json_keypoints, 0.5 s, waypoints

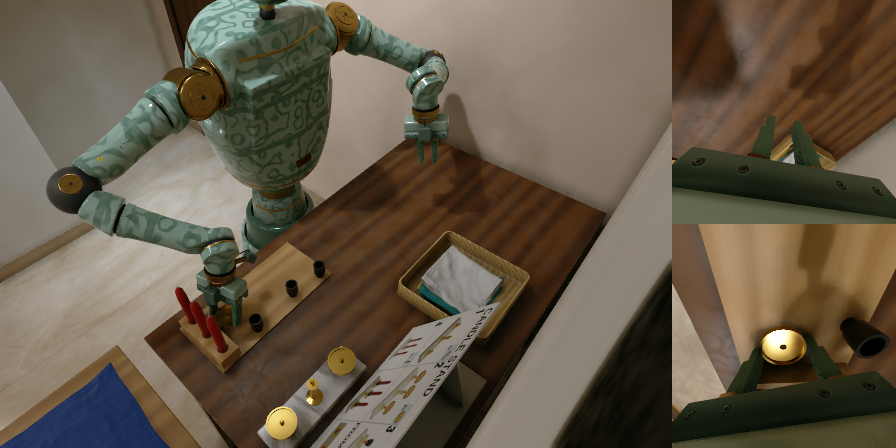R 316 -441 22, 6 -21 -98, 97 26 0, 59. L 438 206 179, 19 1 -98, 87 46 18, 24. Base. Camera 897 -651 897, -48 50 -72, 74 67 -2
{"right": {"points": [309.4, -415.5, 139.6, 278.2, -450.8, 22.3, 354.6, -430.4, 22.5]}, "left": {"points": [414.4, 204.7, 297.0, 457.0, 215.7, 183.2, 418.4, 195.4, 175.4]}, "base": [0.0, 0.0, 0.000]}

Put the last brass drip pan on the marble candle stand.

{"right": {"points": [307.3, -413.8, 154.1, 279.6, -448.1, 36.8, 349.1, -429.6, 37.1]}}
